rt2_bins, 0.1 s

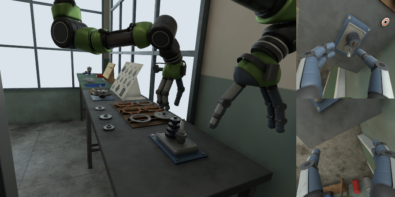R 637 -135 188, 0 0 -100, 100 0 0, 126, tips 0 -75 146, 12 74 147, -12 74 147. L 514 86 167, 1 0 -100, 73 68 0, 52, tips 0 35 146, 12 -34 147, -12 -34 147. Base. Camera 387 -473 319, 8 97 -24, 100 -7 6

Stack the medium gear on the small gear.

0 128 128 128 128 128 128 0 128 128 128 128 128 128 128 128 128 112 137 125 128 128 125 150 128 128 128 128 128 128 128 128 128 128 128 128
